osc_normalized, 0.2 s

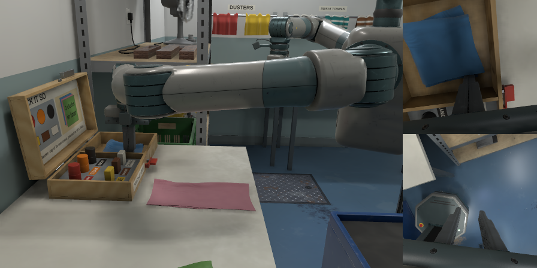R 389 -249 158, 0 0 -100, 0 -100 0, 40. L 696 234 22, 1 0 -100, -90 -44 -1, 0. Base. Camera 40 1006 426, 44 -84 -31, -88 -47 1

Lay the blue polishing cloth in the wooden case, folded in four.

[0.000, 0.000, 0.000, 0.000, 0.000, 0.000, 0.37, 0.000, 0.000, 0.000, 0.000, 0.000, 0.000, 0.92, 0.000, 0.000, 0.000]
